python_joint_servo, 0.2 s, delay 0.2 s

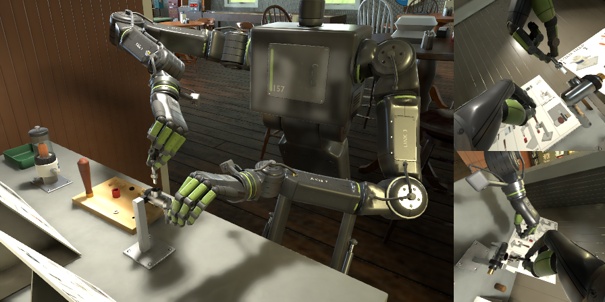R joints 111 51 -112 122 56 -39 2, 511 -128 1069, 62 -17 -77, 26 97 0, 0, tips 15 38 125, 16 55 126, 6 45 64, -10 42 58, -22 41 53. L joints 32 18 -58 102 -49 -42 78, 564 -34 999, 81 -28 -51, -48 17 -86, 0, tips 15 -41 124, 21 -51 125, 4 -50 125, -12 -51 122, -28 -53 109. Torso joints 458. Base. Camera 979 357 1393, -76 -50 -42, -54 84 -2
right.servo_j([1.933, 0.896, -1.956, 2.123, 0.976, -0.686, 0.034])
right.gripper.move(0.000)
right.move_thumb(0.015, 0.038, 0.125)
right.move_index(0.016, 0.055, 0.126)
right.move_middle(0.006, 0.045, 0.064)
right.move_ring(-0.010, 0.042, 0.058)
right.move_little(-0.022, 0.041, 0.053)
left.servo_j([0.554, 0.321, -1.021, 1.787, -0.849, -0.731, 1.364])
left.gripper.move(0.000)
left.move_thumb(0.015, -0.041, 0.124)
left.move_index(0.021, -0.051, 0.125)
left.move_middle(0.004, -0.050, 0.125)
left.move_ring(-0.012, -0.051, 0.122)
left.move_little(-0.028, -0.053, 0.109)
torso.move(0.458)
base.move(0.000, 0.000, 0.000)

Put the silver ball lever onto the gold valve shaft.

right.servo_j([1.879, 0.903, -1.939, 2.142, 0.868, -0.709, 0.124])
right.move_thumb(0.016, 0.046, 0.121)
right.move_index(0.017, 0.047, 0.123)
right.move_little(-0.021, 0.041, 0.053)
left.move_thumb(0.016, -0.044, 0.123)
left.move_index(0.021, -0.048, 0.125)
